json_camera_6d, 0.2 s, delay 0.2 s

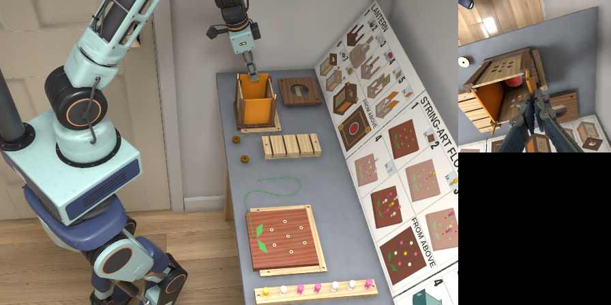R 73 -235 1446, 27 62 74, -10 -74 66, 3. Base. Camera 1061, 3 -66 -75
{"arm": {"position": [0.073, -0.235, 1.446], "rotation": [-0.959, 0.249, 0.137, -0.098, -0.744, 0.661], "gripper": 0.003}, "base": [0.000, 0.000, 0.000]}

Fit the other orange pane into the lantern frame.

{"arm": {"position": [0.072, -0.224, 1.458], "rotation": [-0.958, 0.250, 0.138, -0.099, -0.745, 0.660], "gripper": 0.000}, "base": [0.000, 0.000, 0.000]}
